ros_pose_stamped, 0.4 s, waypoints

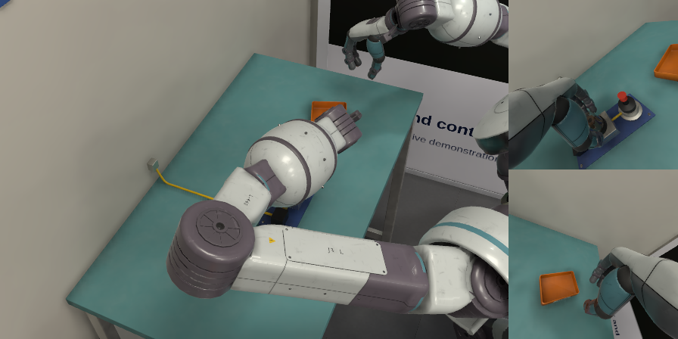R 688 -164 184, 0 0 -100, 100 0 0, 41, tips 22 28 153, 30 88 155, 6 89 154. L 600 173 84, -1 1 -100, -96 -28 1, 47, tips 22 -24 153, 30 -91 154, 5 -91 155. Camera -91 822 1133, 54 -42 -73, -65 -75 -5
right_pose: {position: {x: 0.6882, y: -0.1645, z: 0.1843}, orientation: {x: -0.707, y: -0.707, z: -0.001, w: 0.000}}
right_gripper: {position: 0.0406}
right_thumb: {thumb_x: 0.0216, thumb_y: 0.0276, thumb_z: 0.1532}
right_index: {index_x: 0.0296, index_y: 0.0883, index_z: 0.1545}
right_middle: {middle_x: 0.0060, middle_y: 0.0889, middle_z: 0.1545}
left_pose: {position: {x: 0.6002, y: 0.1733, z: 0.0838}, orientation: {x: -0.800, y: 0.600, z: 0.008, w: 0.001}}
left_gripper: {position: 0.0466}
left_thumb: {thumb_x: 0.0217, thumb_y: -0.0241, thumb_z: 0.1528}
left_index: {index_x: 0.0301, index_y: -0.0908, index_z: 0.1544}
left_middle: {middle_x: 0.0054, middle_y: -0.0914, middle_z: 0.1546}

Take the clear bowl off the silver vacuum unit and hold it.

right_pose: {position: {x: 0.6886, y: -0.1644, z: 0.1838}, orientation: {x: -0.708, y: -0.706, z: 0.000, w: 0.000}}
right_gripper: {position: 0.0410}
right_thumb: {thumb_x: 0.0216, thumb_y: 0.0273, thumb_z: 0.1539}
right_index: {index_x: 0.0296, index_y: 0.0884, index_z: 0.1545}
right_middle: {middle_x: 0.0060, middle_y: 0.0888, middle_z: 0.1545}
left_pose: {position: {x: 0.5999, y: 0.1737, z: 0.0854}, orientation: {x: -0.551, y: 0.835, z: -0.001, w: -0.001}}
left_gripper: {position: 0.0471}
left_thumb: {thumb_x: 0.0217, thumb_y: -0.0242, thumb_z: 0.1528}
left_index: {index_x: 0.0301, index_y: -0.0913, index_z: 0.1545}
left_middle: {middle_x: 0.0054, middle_y: -0.0907, middle_z: 0.1545}
